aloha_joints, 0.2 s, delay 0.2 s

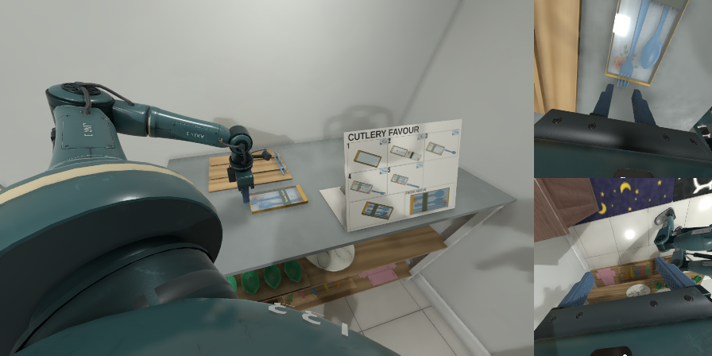R joints 12 135 -42 115 -41 53 104, 286 -480 166, 8 16 -98, -87 49 1, 107. L joints -19 100 1 117 -91 70 0, 340 418 49, -1 1 -100, -48 -88 -1, 33. Torso joints 327. Base. Head 45 40. Camera 89 60 485, 54 54 -64, 71 -71 0
[-0.338, 1.737, 0.013, 2.046, -1.584, 1.217, 0.006, 0.30, 0.218, 2.351, -0.728, 2.006, -0.720, 0.929, 1.809, 0.98, 0.327, 0.000, 0.000, 0.000, 0.786, 0.698]

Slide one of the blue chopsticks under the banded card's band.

[0.036, 1.812, -0.359, 2.141, -1.582, 0.987, 0.222, 0.30, 0.218, 2.351, -0.728, 2.007, -0.720, 0.928, 1.809, 0.98, 0.327, 0.000, 0.000, 0.000, 0.786, 0.698]
